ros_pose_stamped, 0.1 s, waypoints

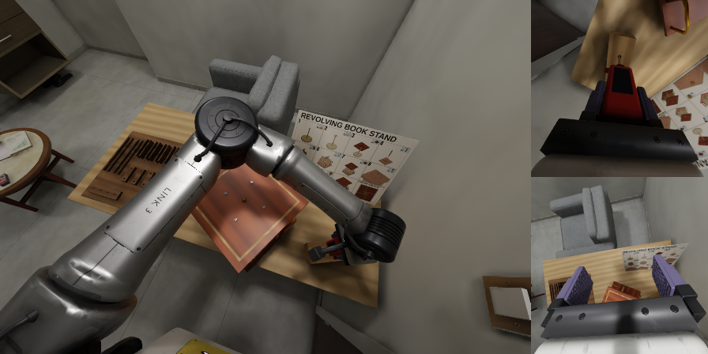R 647 30 726, 64 0 -77, 0 -100 0, 94. L 339 -159 243, 0 0 -100, 92 39 0, 42. Base. Head 17 63. Camera 220 19 765, 43 13 -89, 30 -95 0
right_pose: {position: {x: 0.6472, y: 0.0297, z: 0.7264}, orientation: {x: 0.940, y: -0.002, z: 0.340, w: 0.000}}
right_gripper: {position: 0.0939}
left_pose: {position: {x: 0.3387, y: -0.1588, z: 0.2429}, orientation: {x: 0.554, y: 0.832, z: 0.001, w: 0.000}}
left_gripper: {position: 0.0419}
base: {forward: 0.0000, left: 0.0000, turn_left: 0.000}
head: {pan: 0.302, tilt: 1.101}

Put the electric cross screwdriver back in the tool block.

right_pose: {position: {x: 0.6464, y: 0.0304, z: 0.7271}, orientation: {x: 0.940, y: -0.002, z: 0.340, w: 0.000}}
left_pose: {position: {x: 0.3387, y: -0.1588, z: 0.2229}, orientation: {x: 0.554, y: 0.832, z: 0.001, w: 0.000}}
left_gripper: {position: 0.0324}
head: {pan: 0.313, tilt: 1.100}
